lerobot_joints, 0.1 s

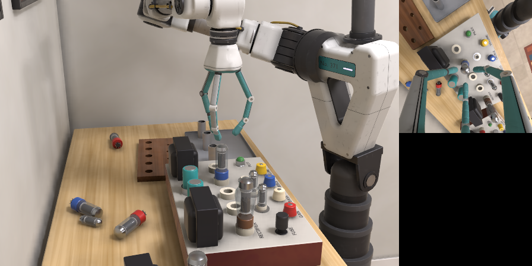R joints 117 39 -88 120 -69 95 163, 368 -65 198, 0 0 -100, -17 99 0, 45, tips 0 -29 199, 25 14 199, -25 15 199. Torso joints 268. Base. Camera 920 809 570, -46 -82 -34, -87 49 -1
{"j1.pos": 117.3, "j2.pos": 38.6, "j3.pos": -88.4, "j4.pos": 119.7, "j5.pos": -68.6, "j6.pos": 94.6, "j7.pos": 162.6, "grip.pos": 26, "thumb_x.pos": 0.0, "thumb_y.pos": -29.2, "thumb_z.pos": 199.2, "index_x.pos": 25.2, "index_y.pos": 14.3, "index_z.pos": 199.3, "middle_x.pos": -25.1, "middle_y.pos": 14.5, "middle_z.pos": 199.1, "t1.pos": 267.7, "forward.pos": 0.0, "left.pos": 0.0, "turn_left.pos": 0.0}

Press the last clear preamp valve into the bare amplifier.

{"j1.pos": 118.3, "j2.pos": 38.4, "j3.pos": -87.6, "j4.pos": 118.6, "j5.pos": -67.2, "j6.pos": 95.8, "j7.pos": 162.1, "grip.pos": 26, "thumb_x.pos": 0.0, "thumb_y.pos": -29.1, "thumb_z.pos": 199.0, "index_x.pos": 25.4, "index_y.pos": 14.3, "index_z.pos": 199.3, "middle_x.pos": -24.9, "middle_y.pos": 14.4, "middle_z.pos": 198.5, "t1.pos": 267.7, "forward.pos": -0.1, "left.pos": 0.1, "turn_left.pos": 0.0}
